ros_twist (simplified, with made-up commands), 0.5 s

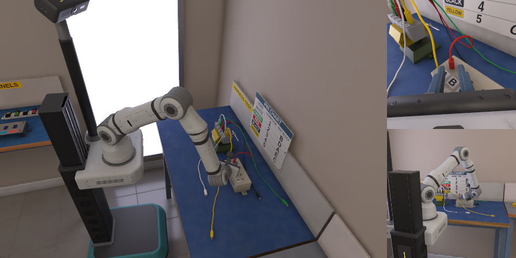R 611 -106 90, 53 72 -45, 81 -59 1, 24. Base. Camera 274 -946 1047, 12 75 -64, 99 -15 2

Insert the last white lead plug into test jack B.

twist: {linear: {x: -0.062, y: -0.058, z: 0.035}, angular: {x: -0.53, y: 0.33, z: 0.27}}
gripper: {position: 0.024}
cmd_vel: {linear: {x: 0.000, y: 0.000}, angular: {z: 0.000}}
